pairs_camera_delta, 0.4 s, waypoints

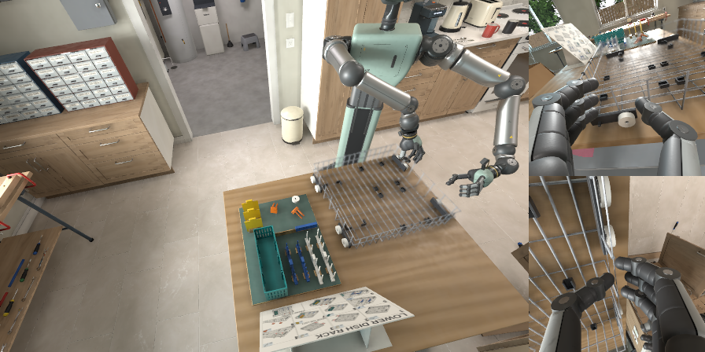R 745 -84 1200, 40 71 58, 91 -40 -13, 13, tips 0 -12 143, 23 7 142, 0 18 147, -23 11 144. L 855 46 1047, -92 39 2, -17 -45 88, 48, tips 0 34 145, 23 -32 147, 0 -32 146, -23 -32 147. Base. Camera 1014, -10 -66 -75

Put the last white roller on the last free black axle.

R: position x=-1 y=-9 z=-8 rotation rx=+0.1 ry=-0.1 rz=+0.0 grip=+9 thumb thumb_x=+0 thumb_y=-8 thumb_z=+2 index index_x=+0 index_y=+12 index_z=+4 middle middle_x=+0 middle_y=+2 middle_z=+0 ring ring_x=+0 ring_y=+8 ring_z=+2 | L: position x=+0 y=+0 z=+0 grip=+1 thumb thumb_x=+0 thumb_y=+0 thumb_z=+0 index index_x=+0 index_y=+0 index_z=+0 middle middle_x=+0 middle_y=+0 middle_z=+1 ring ring_x=+0 ring_y=+0 ring_z=+0 | base forward=+0 left=+0 turn_left=+0.0
